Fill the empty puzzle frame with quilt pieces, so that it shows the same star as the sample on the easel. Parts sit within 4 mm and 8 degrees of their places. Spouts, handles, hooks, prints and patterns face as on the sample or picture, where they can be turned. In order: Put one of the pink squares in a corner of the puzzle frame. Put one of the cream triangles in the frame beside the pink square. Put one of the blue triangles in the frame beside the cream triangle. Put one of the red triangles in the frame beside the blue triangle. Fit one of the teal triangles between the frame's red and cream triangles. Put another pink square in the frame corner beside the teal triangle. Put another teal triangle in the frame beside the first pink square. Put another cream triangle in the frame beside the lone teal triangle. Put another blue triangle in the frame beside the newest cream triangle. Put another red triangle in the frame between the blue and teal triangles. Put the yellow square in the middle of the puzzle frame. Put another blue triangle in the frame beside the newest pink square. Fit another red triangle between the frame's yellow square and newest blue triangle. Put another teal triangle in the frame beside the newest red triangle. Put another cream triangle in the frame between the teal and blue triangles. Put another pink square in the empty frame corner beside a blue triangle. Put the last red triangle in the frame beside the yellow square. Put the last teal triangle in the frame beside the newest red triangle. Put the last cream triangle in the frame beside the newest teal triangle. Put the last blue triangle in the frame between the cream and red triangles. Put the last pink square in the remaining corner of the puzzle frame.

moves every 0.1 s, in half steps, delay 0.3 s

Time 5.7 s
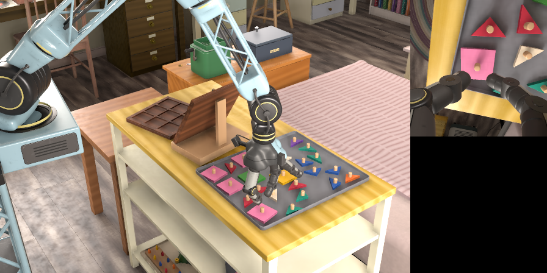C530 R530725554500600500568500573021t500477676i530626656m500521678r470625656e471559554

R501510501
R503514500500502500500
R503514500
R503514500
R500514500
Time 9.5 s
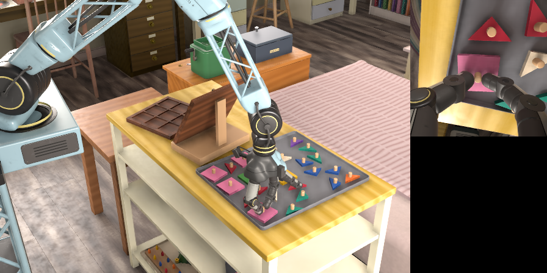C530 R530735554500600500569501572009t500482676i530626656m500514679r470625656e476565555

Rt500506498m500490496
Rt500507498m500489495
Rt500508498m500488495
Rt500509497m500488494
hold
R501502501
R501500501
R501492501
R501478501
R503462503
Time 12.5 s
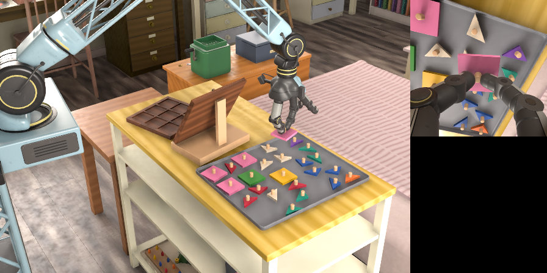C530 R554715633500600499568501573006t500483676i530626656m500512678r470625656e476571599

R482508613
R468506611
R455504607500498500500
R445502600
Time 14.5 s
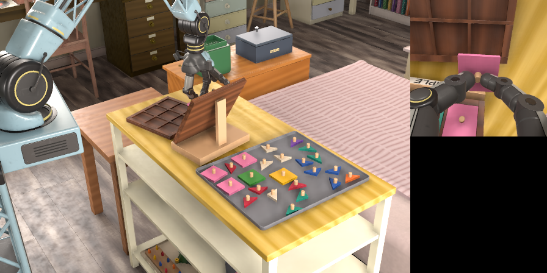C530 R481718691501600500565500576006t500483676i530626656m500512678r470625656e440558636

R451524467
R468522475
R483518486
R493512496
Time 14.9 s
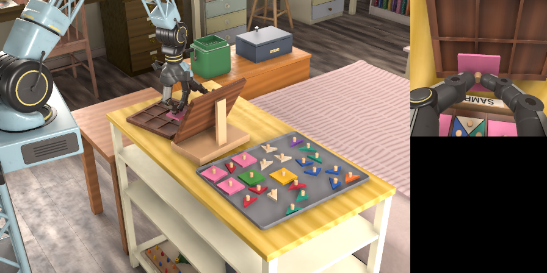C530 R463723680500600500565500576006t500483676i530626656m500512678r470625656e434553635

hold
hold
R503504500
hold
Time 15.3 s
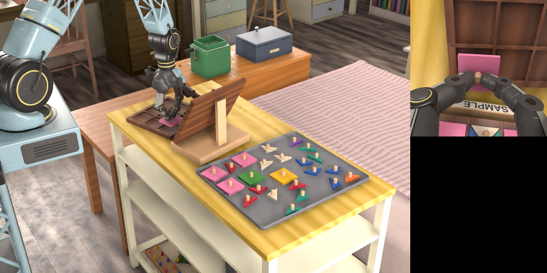C530 R458726676500600500565500576006t500483676i530626656m500512678r470625656e433553636

hold
hold
R494510497497500494500
R489518495497500489500
R487524496497500489500
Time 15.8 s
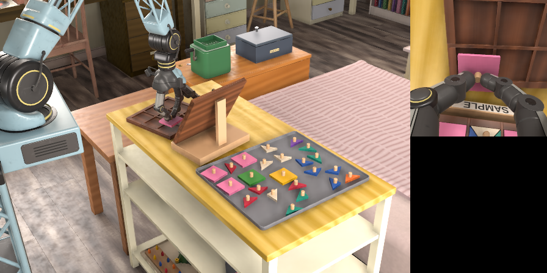C530 R459726676500600500565500576006t500483676i530626656m500512678r470625656e433553636

R496524499497500492500
R501522501
R501518501
R499512501
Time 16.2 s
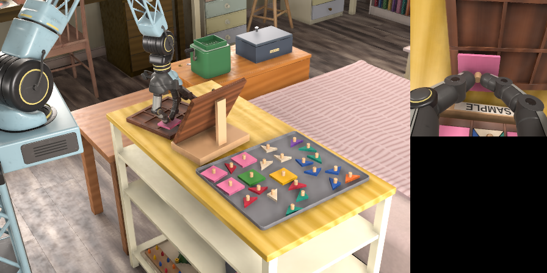C530 R457729675505600498565498576006t500483676i530626656m500512678r470625656e427554641

R499508499
R500508500499500504500
R504510501499500510500
R507510501502500513500
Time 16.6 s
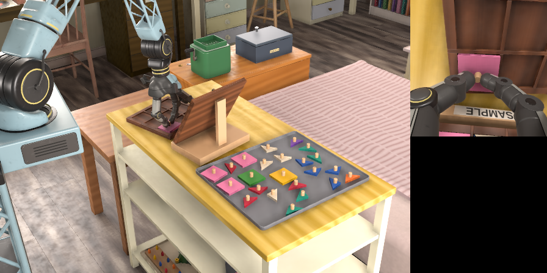C530 R456732675507600497565497576006t500483676i530626656m500512678r470625656e426556645

R507508498503500511500
R504506499504500507500
R503504500504500501500
R503504500
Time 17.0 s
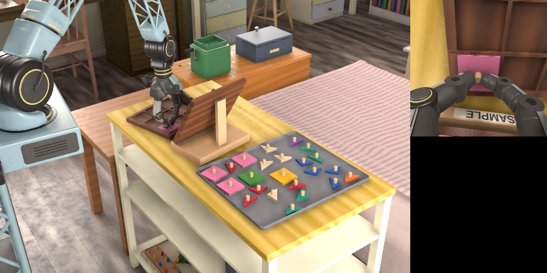C530 R457733675502600497565501576006t500483676i530626656m500512678r470625656e431557642

R503504500501500499500t500500499m500497500
Rm500495499
Rt500500499m500493499
Rt500493499m500503500
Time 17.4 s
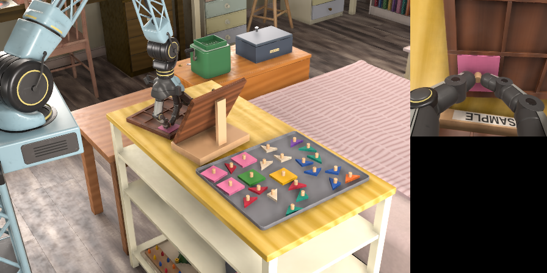C530 R457733675500600500565501576006t500483676i530626656m500512678r470625656e435558640

Rt500488499m500507499
Rt500487499
Rt500496500m500508499
Rt500503500m500504500
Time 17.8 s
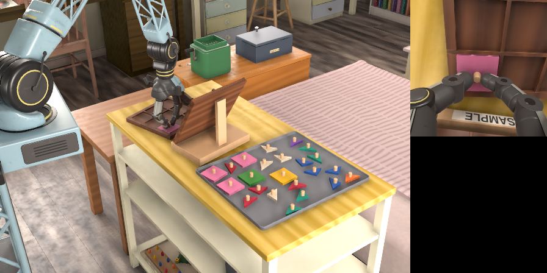C530 R457733675500600500565500576011t500479675i530626656m500513679r470625656e435558640

Rt500506500
Rt500505500
Rt500503501
hold
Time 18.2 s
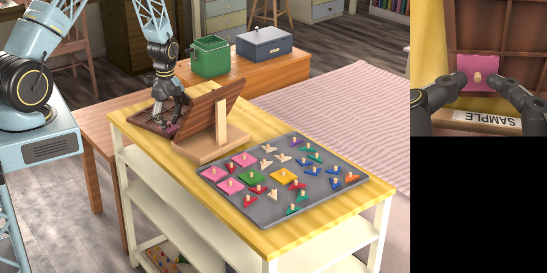C530 R457733675500600500565500576024t500473675i530626656m500521678r470626656e435558640

hold
Rt500501500
R501504501
Rt500501500
Rt500502500
hold
R503502500
R503498500t500500499
R501488501t500499500
R501476501
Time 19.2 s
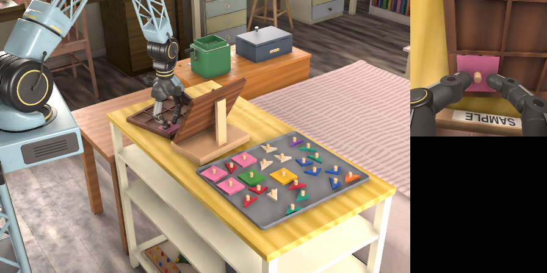C530 R457733675500600500565500576020t500478676i530626656m500521678r470626656e435558640

R506468503
R516468504
R534468514
R557464522
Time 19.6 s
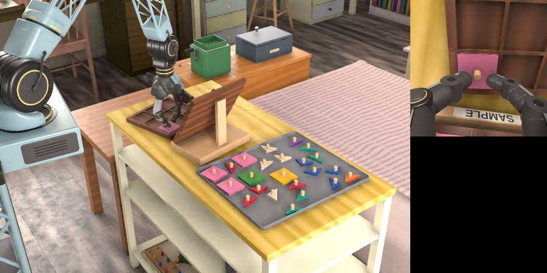C530 R457730675500600500565500576020t500478676i530626656m500521678r470626656e434555638

R578460528500496500500
R592458531500492500500
R601458534500488500500
R605460532500484500500
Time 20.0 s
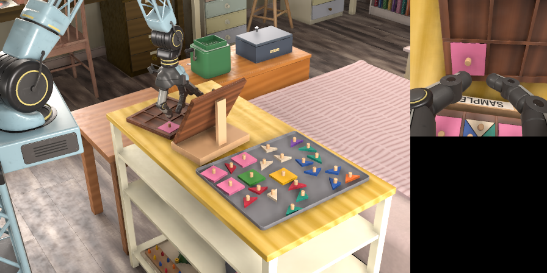C530 R463723678500600500565500576020t500478676i530626656m500521678r470626656e434552634

R607462531500482500500
R607462528500480500500
R608464526500478500500
R609466522500476500500
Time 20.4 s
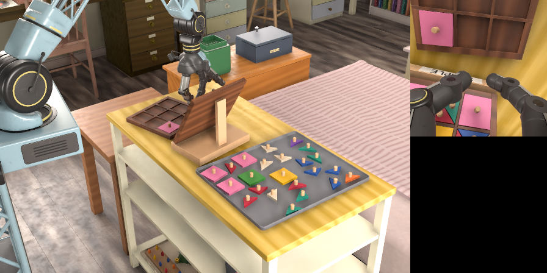C530 R483713684500600500559500581020t500478676i530626656m500521678r470626656e441554629

R612468514500476500500
R612470505501476499500
R609474491501478499500
R604478476501478499500
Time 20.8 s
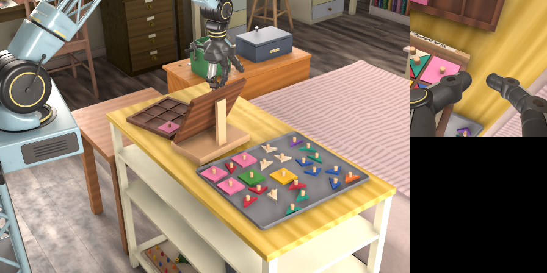C530 R505705690499600500545501589020t500478676i530626656m500521678r470626656e451559626

R595486456500478500500
R582494438500478500500
R565504418500478500500
R551512404500478497500
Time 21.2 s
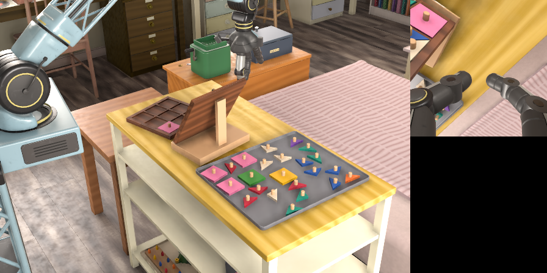C530 R527699688500600500529500596020t500478676i530626656m500521678r470626656e461566621

R536520393501480499500
R524528392500482500500
R514538391499486501500
R502546394499490501500
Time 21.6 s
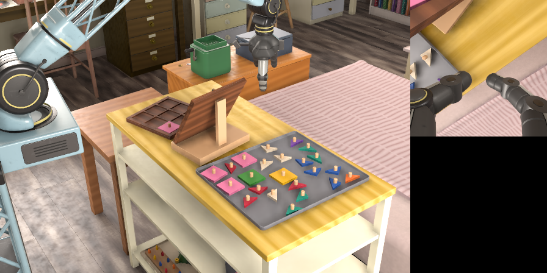C530 R541698672500600500513500599020t500478676i530626656m500521678r470626656e468568611

R494552397500494500500
R486556400500496500500
R481560404
R479564407
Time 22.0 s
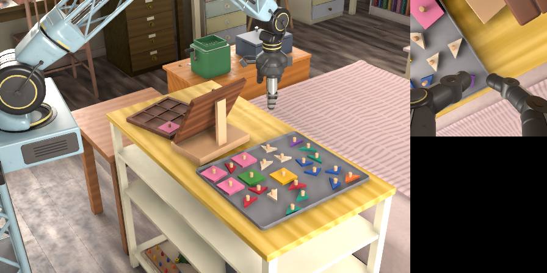C530 R544705650499600500502500600020t500478676i530626656m500521678r470626656e472566598

R479562416
R479556427
R483548445
R489542459
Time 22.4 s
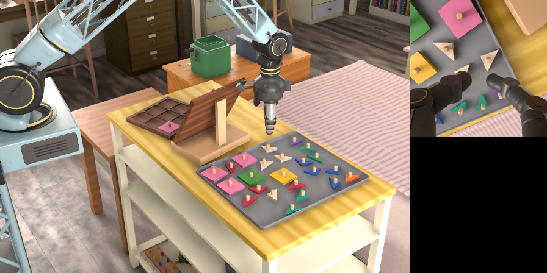C530 R540716629500600500500500600020t500478676i530626656m500521678r470626656e474565588

R495530476
R498520490
R501510499
hold
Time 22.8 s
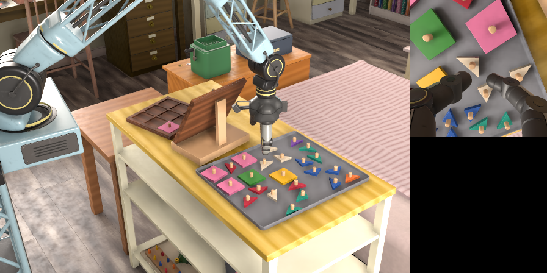C530 R537726617500600501501499600020t500478676i530626656m500521678r470626656e476567583

hold
hold
R501512501
R500522500
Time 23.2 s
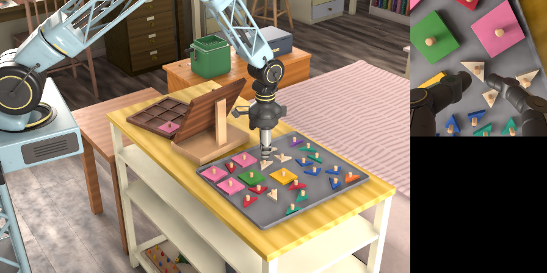C530 R536728615500600500501500600020t500478676i530626656m500521678r470626656e477568582

R501528499499502499500
R503528500
R503524503
R501520501
R501512501
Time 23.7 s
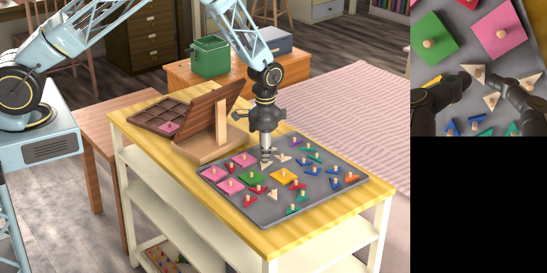C530 R536731615500600500501500600020t500478676i530626656m500521678r470626656e478570583

hold
hold
hold
Rt500505500m500493501
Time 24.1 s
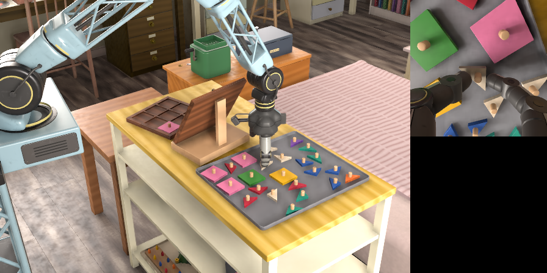C530 R536735615500600500502500600020t500478676i530626656m500521678r470626656e480572584

hold
Rm500492500
Rm500494499
Rm500495499
Rt500503500m500493498
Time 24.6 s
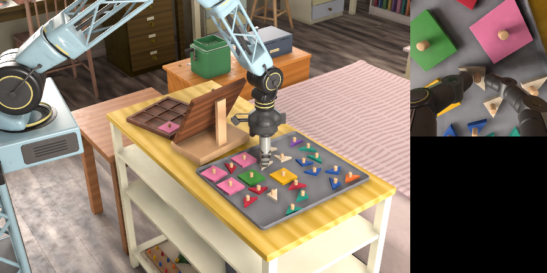C530 R536735615500600500502500600013t500481676i530626656m500517679r470626656e480572584

Rt500504500m500491498
Rt500505500m500490497
Rt500506499m500489496
Rt500507498m500488495
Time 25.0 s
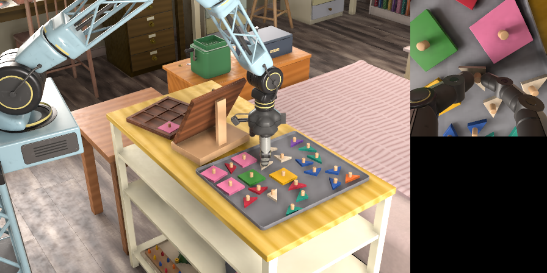C530 R536735615500600500502500600007t500482676i530626656m500513679r470626656e480572584

Rt500508496
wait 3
R501500501
R501494501
R501480501
R503468503
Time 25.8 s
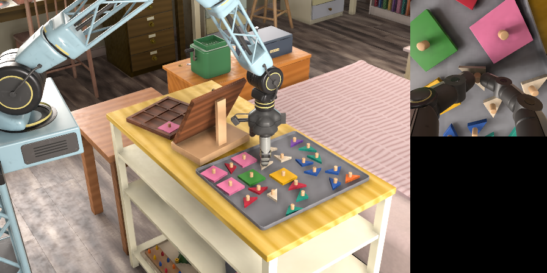C530 R536735615500600500502500600006t500483676i530626656m500512679r470626656e480572584

R507458510
R512454522
R518444542
R522438560
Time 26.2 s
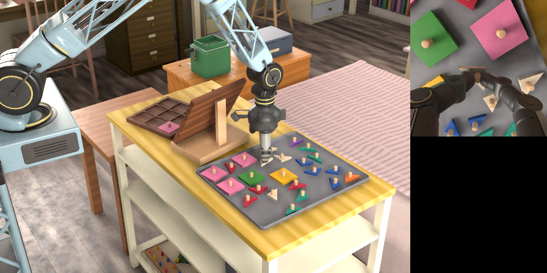C530 R536730615500600500501500600006t500483676i530626656m500512679r470626656e478569584

R527434579
R527436587
R524444596
R520452600501502501500
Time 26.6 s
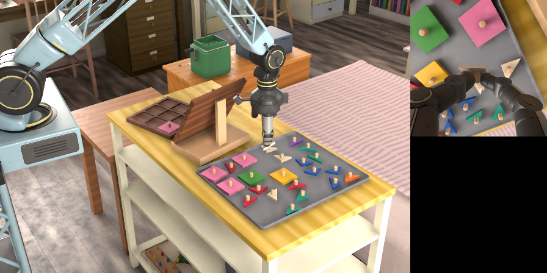C530 R539718623501600500501500600006t500483676i530626656m500512679r470626656e474564586

R513466607501506501500
R509478612500512500500
R498490615500518500500
R489500615500526500500
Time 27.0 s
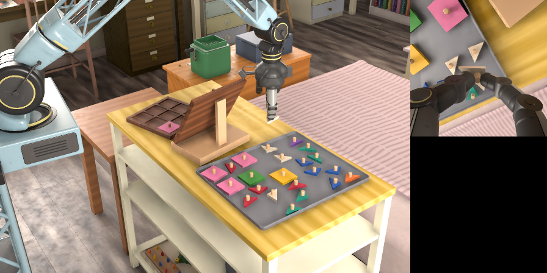C530 R543706642500600500502500600006t500483676i530626656m500512679r470626656e471563594

R479512611500532500500
R471520608501538499500
R455528601501540499500
R441530590501542499500
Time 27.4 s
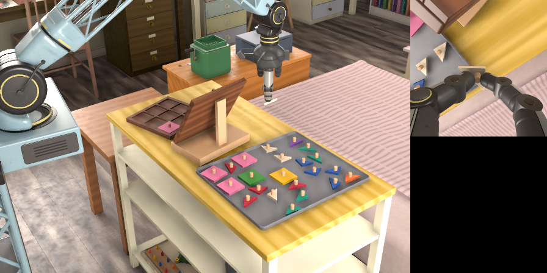C530 R543702665499600500515500599006t500483676i530626656m500512679r470626656e470568608

R425534572500544500500
R412534554500544500500
R400532537501544499500
R393528522501546499500
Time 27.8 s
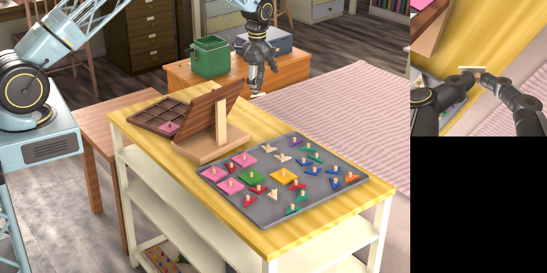C530 R534707686500600500542500591006t500483676i530626656m500512679r470626656e465573623

R390524508501546501500
R390520502501546501500
R390518493501546501500
R388516489499544501500
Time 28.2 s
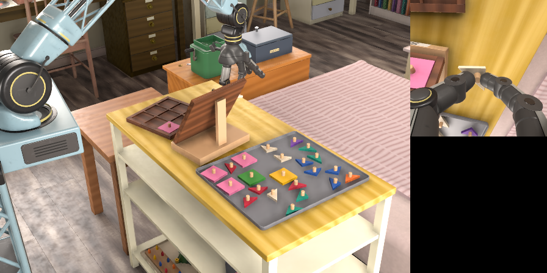C530 R513713694501600500570500572006t500483676i530626656m500512679r470626656e454568633

R389518485499542501500
R391520484499542501500
R392520479500538503500
R391520478500534503500
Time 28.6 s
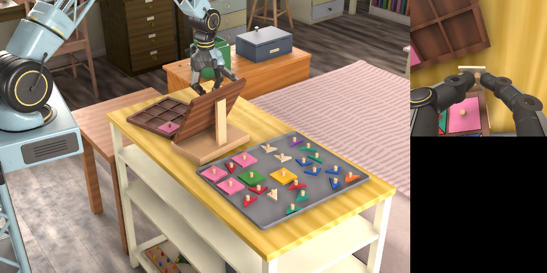C530 R489716693501600500589499545006t500483676i530626656m500512679r470626656e440560638

R395522476500528500500
R396524478500522500500
R408524480499514501500
R423524482
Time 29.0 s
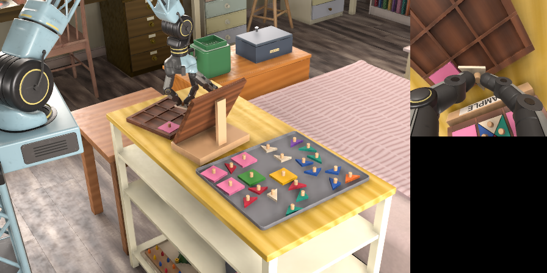C530 R467719689500600500598500518006t500483676i530626656m500512679r470626656e427554642

R442524485499502501500
R459522491
R480516495
R493512499
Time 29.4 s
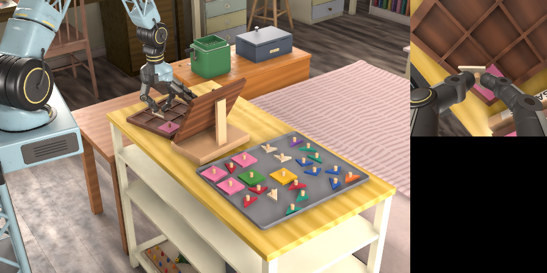C530 R447724684501600500600499507006t500483676i530626656m500512679r470626656e417551645

hold
hold
hold
R504512499
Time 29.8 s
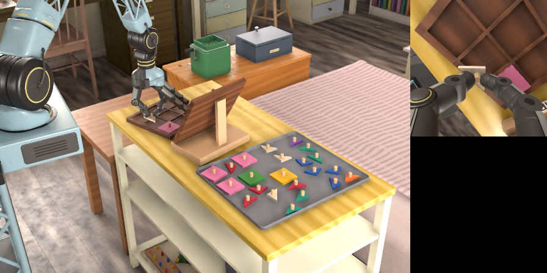C530 R441727683500600500600500506006t500483676i530626656m500512679r470626656e415552647

R504520499
R504522501
R501518501
R500518500
